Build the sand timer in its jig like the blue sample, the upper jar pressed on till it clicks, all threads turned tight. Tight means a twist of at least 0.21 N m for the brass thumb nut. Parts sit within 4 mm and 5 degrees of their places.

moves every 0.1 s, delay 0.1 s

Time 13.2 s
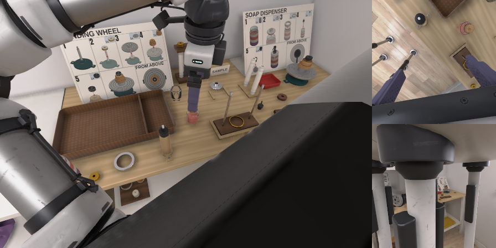C550 R506569334496600507519494598110e428532295 E464550

hold
B499499495
B498495482
B495491465
B493487451
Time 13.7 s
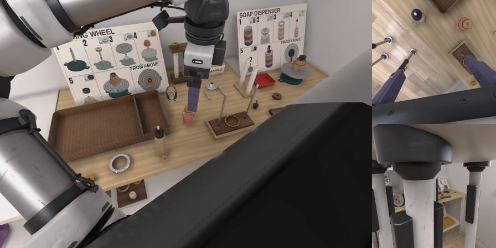C550 R506569334496600507519494598110e426532293 E464550

B491485441
B491484438
B491485440
B492487448
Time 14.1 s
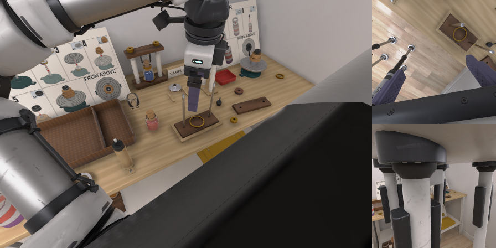C550 R506569334496600506519494598110e424532292 E464550

B494490460
B497494476
hold
hold
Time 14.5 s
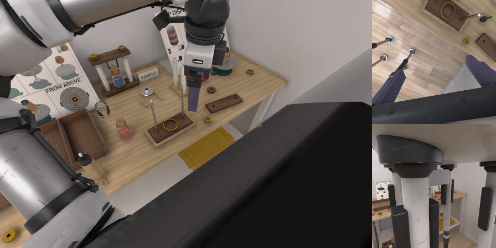C550 R506569334495600506519495598110e427532294 E464550

hold
hold
hold
R500499500
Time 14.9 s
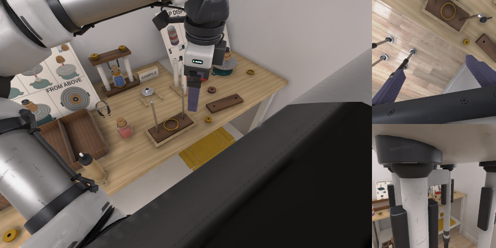C550 R506569334496600507519494598110e427532295 E464550

R500494500e500494500
R500486500e500486500
R500479500e500480500
R500475500e501477499
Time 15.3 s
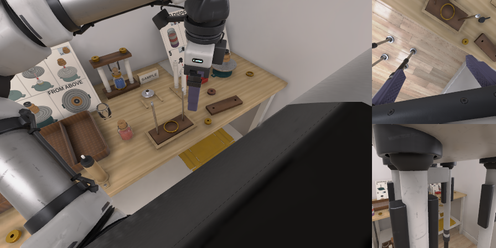C550 R506568334496600507519494598110e428533295 E464550

R500475500e501477499
R500478500e500479500
R500480500e500479500
R500481500e500480500
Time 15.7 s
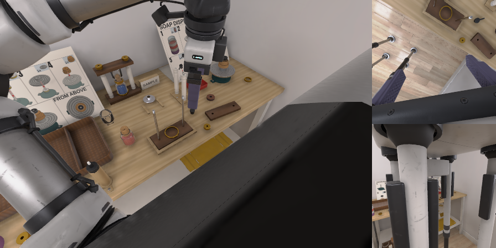C550 R506567334496600507519494598110e428532294 E464550

R500481500e500481500
R500482500e500481500
R500485500e499482501
R500491500e498488501
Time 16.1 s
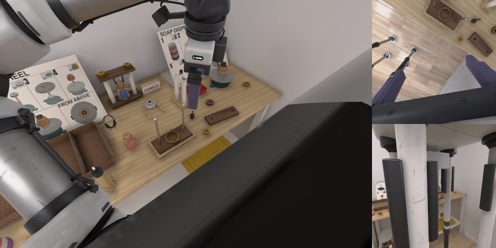C550 R506567334496600507519494598110e428532294 E464550

hold
hold
hold
hold
